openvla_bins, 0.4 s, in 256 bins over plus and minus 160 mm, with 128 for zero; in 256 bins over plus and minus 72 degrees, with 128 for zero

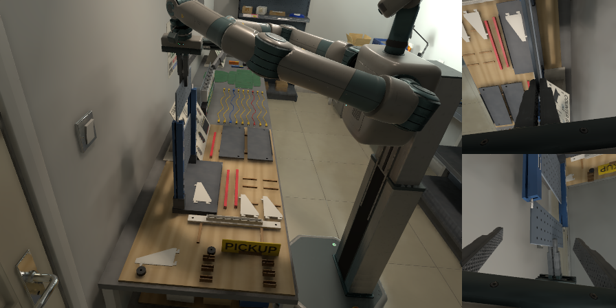R -124 -371 1265, -43 79 -44, 86 21 -46, 126. L -170 -259 1106, -6 74 67, -100 -8 0, 4. Base. Camera 861, 7 -85 -53

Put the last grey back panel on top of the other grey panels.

128 128 128 128 128 128 251 126 155 144 128 128 128 1 128 128 128
